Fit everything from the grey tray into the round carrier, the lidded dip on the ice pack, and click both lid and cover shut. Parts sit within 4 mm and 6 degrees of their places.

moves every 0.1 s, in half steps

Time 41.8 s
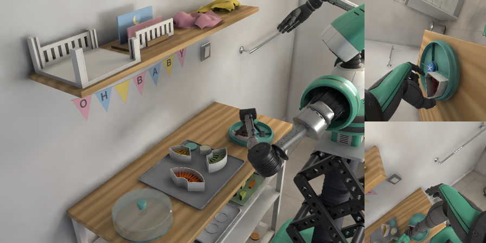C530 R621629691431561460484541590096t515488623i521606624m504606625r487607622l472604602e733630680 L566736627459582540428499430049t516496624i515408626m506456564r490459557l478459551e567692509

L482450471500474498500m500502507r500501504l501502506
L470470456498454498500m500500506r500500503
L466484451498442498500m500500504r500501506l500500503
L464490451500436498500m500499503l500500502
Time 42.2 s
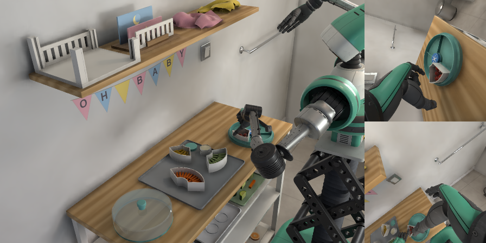C530 R621629691431561460483541590096t515488623i521606624m504606625r487607622l472604602e733630680 L559728617450583524455499411054t515501624i515406626m506457573r490460563l478460557e569688502

L462496451500434498500r500499503l500500502
L462498451500434498500r500499501
L460500451500434498500r500500501
L460500451500434498500
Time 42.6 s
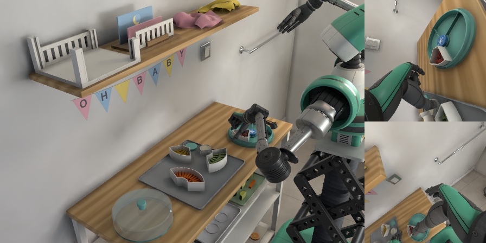C530 R621629691431561460484541590096t515488623i521606624m504606625r487607622l472604602e733630680 L551728606445584500501500400054t515501624i515406626m506456574r490460566l478461559e572689498

L460500451500434498500
L460500451500434498500
L460502449498434498500
L460504451498436498500
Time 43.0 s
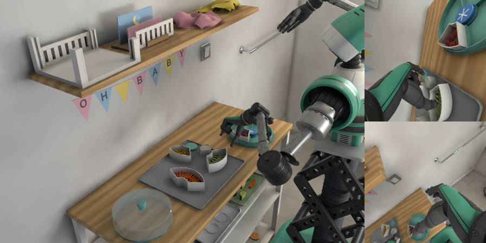C530 R621629691431561460484541590096t515488623i521606624m504606625r487607622l472604602e733630680 L542728595452584476546500411055t515501624i515406626m506456574r490460566l478461559e574694500

L462504455500440498500
L466506459500446498500
L471508464498454498500
L473510468498460500500
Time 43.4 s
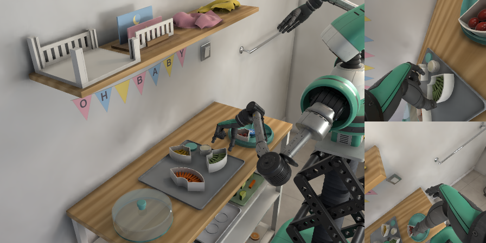C530 R621629691431561460484541590096t515488623i521606624m504606625r487607622l472604602e733630680 L536729586465585461575500434055t515501624i515406626m506456574r490460566l478461559e575698504

L475516470500470500500
L480522472500480500500
L486522481498488500500
L493518493
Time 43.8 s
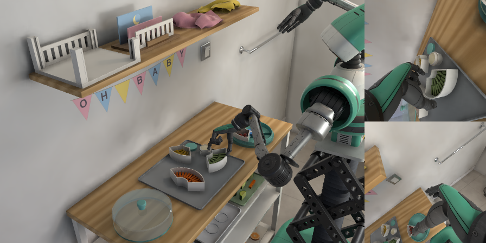C530 R621629691431561460484540590096t515488623i521606624m504606625r487607622l472604602e733630680 L533732581470585456583500444055t515501624i515406626m506456574r490460566l478461559e576699504

hold
hold
hold
L500506500
L500516500
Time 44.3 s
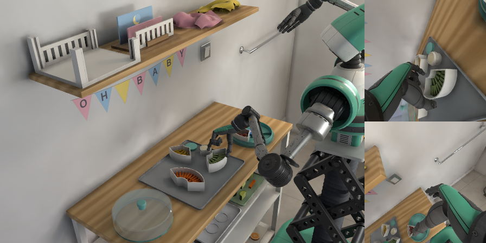C530 R621629691431561460484541590096t515488623i521606624m504606625r487607622l472604602e733630680 L532734581470584456583500444055t516501624i515406626m506456574r490460566l478461559e576700505

L500528502
L500532502
L500528500
L500520500
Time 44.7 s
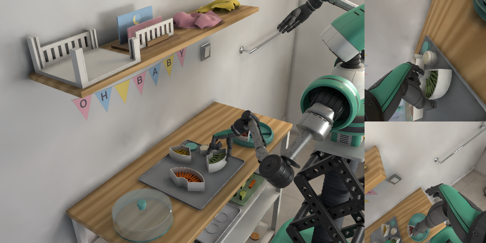C530 R621629691431561460484541590096t515488623i521606624m504606625r487607622l472604602e733630680 L532739581470584456583500444055t516501624i515406626m506456574r490460566l478461559e578701505

hold
hold
hold
L500500500t500494500i500505500
L502502500t500488500i500511500
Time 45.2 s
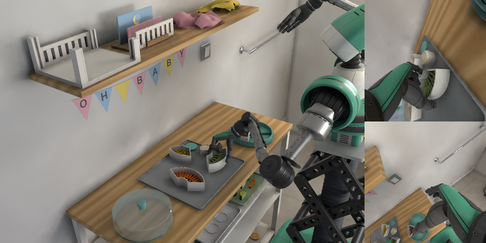C530 R621629691431561460484541590096t515488623i521606624m504606625r487607622l472604602e733630680 L532741581470584456583500444054t516501624i515406626m506456574r490460566l478461559e578701505

Lt500488500i500511500
Lt499488500i500499500
Lt500495500i501505500r500500499
Lt501490500i501513500m500500497r500500497l501500498
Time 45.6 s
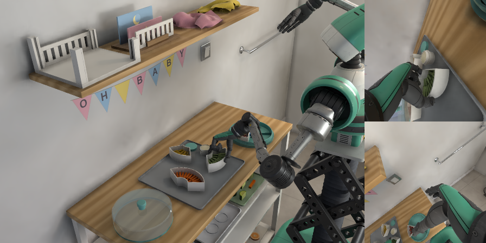C530 R621629691431561460484541590096t515488623i521606624m504606625r487607622l472604602e733630680 L533742581470584456583500444043t515491625i515410625m506456574r490460566l478461559e578702504

Lt501486499i501522499
L500498500t501485499i501519499m500500497r500500497l501500497
L500490498t501482499i501519499m500500497r500500497
L500478498m500500497r500500497l500500498e492488499
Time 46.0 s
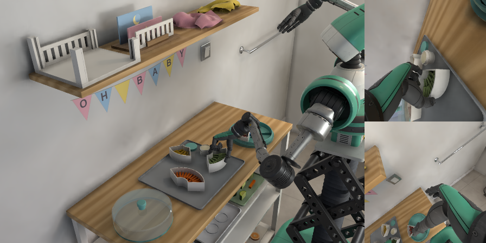C530 R621629691431561460484541590096t515488623i521606624m504606625r487607622l472604602e733630680 L533741581470585456583500444043t516493624i515414625m506456570r490460562l479460556e578701504

L500458500m500500497r500500497l500500498
L502442502
L515430513500502500500m500500497r500499497l500499498
L532426525500506500500
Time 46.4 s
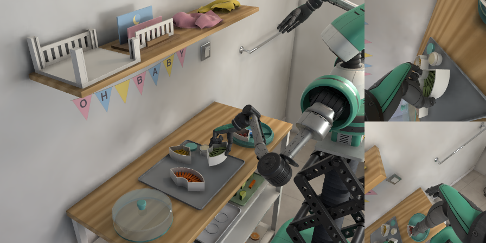C530 R621629691431561460484540590096t515488623i521606624m504606625r487607622l472604602e733630680 L534730582470585456583500444043t516493625i515414625m506456567r490460559l479460554e576699505

L558442545500512500500m500500497l500499498
L575466558500514500500m500499497r500499498l500499498
L584484565500516500500
L584494567500516500500
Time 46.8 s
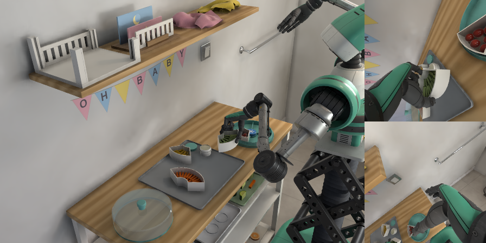C530 R621629691431561460484540590096t515488623i521606624m504606625r487607622l472604602e733630680 L545722591466585459578500437043t516493625i515414625m506455563r490459557l478459552e575704516

L584498567500518498500r499498499e502526570
L584498567500518498500
L584498567500518500500
L584500567500516500500e541540577
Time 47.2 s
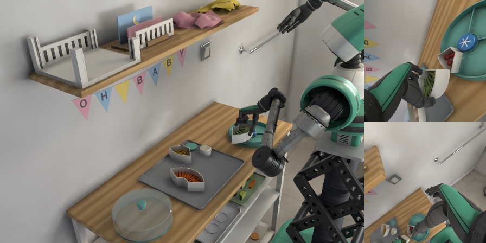C530 R621629691431561460484541590096t515488623i521606624m504606625r487607622l472604602e733630680 L565722607461585464568500427043t516493625i515414625m506455563r490457556l478459551e576709531

L580500564500516500500e568552573
L577502558500514498500e574548564
L566504551500512500500e553530552
L556508543502510500500
